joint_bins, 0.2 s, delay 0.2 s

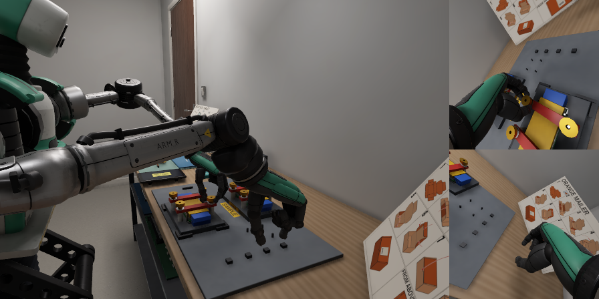R joints 98 93 -89 123 70 -59 35, 464 -360 147, 2 0 -100, 100 1 2, 17, tips 15 24 124, 15 69 126, 6 44 74, -10 40 66, -21 39 60. L joints 109 31 -111 111 61 -48 59, 480 -24 81, 1 0 -100, -81 59 -1, 16, tips 15 -30 124, 23 -62 125, 5 -60 125, -10 -41 56, -22 -42 51. Torso joints 249. Base. Camera 212 -714 400, 40 89 -23, 91 -41 1

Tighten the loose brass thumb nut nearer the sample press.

128 128 128 128 128 128 128 46 128 128 128 128 128 128 128 128 128 128 128 128 128 128 128 115 130 141 110 191 127 20 3 128 128 128 128 128 128 128 128 128 128 128 128 128 128 128 128 128 128 128
